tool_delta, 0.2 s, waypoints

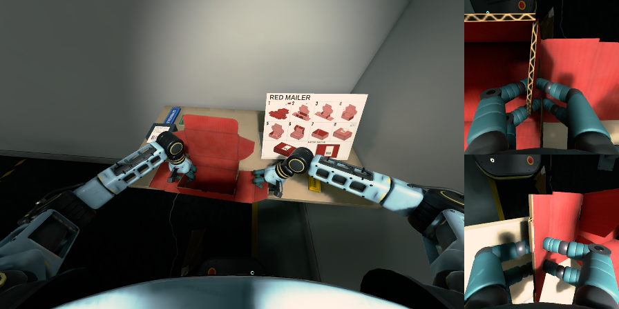R 117 592 301, -43 90 7, -89 -44 12, 0, tips 18 -7 107, 19 8 107, -19 8 108, -19 -6 109. L -205 606 348, 1 100 0, -99 1 17, 0, tips 18 -3 125, 19 -16 126, -19 -7 125, -19 8 125. Base. Head 0 52. Camera 618, 0 79 62, 100 0 0

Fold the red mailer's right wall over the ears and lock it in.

R499499500500500500500t500505496i500488490m500487489r500515487 L500499512499500500500t500489493i500507500m500506498r500493498 B500500500
